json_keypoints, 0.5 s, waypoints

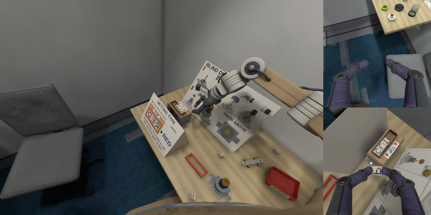R 488 -299 160, 32 32 -89, 78 -63 5, 16, tips 0 -17 146, 0 16 146. L 389 744 246, -1 61 -79, 100 1 -1, 37, tips 0 27 146, 0 -27 146. Base. Head -15 49. Camera 92 -19 694, 63 -17 -76, -26 -97 0
{"right": {"points": [449.6, -337.5, 266.7, 473.7, -287.9, 158.6, 502.0, -310.8, 160.5], "thumb": [0.0, -17.1, 145.6], "index": [0.0, 15.9, 146.2]}, "left": {"points": [390.4, 669.9, 340.9, 417.6, 743.7, 245.9, 360.7, 743.4, 246.4], "thumb": [0.0, 26.9, 145.6], "index": [0.0, -26.6, 146.2]}, "base": [0.0, 0.0, 0.000], "head": [-0.261, 0.856]}

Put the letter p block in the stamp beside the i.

{"right": {"points": [535.6, -258.7, 262.4, 580.5, -232.9, 153.7, 587.0, -253.5, 153.6], "thumb": [0.0, -5.1, 141.0], "index": [0.0, -2.3, 138.7]}, "left": {"points": [390.6, 671.1, 340.2, 417.7, 744.8, 245.1, 361.1, 744.4, 245.6], "thumb": [0.0, 26.3, 145.6], "index": [0.0, -26.5, 146.2]}}
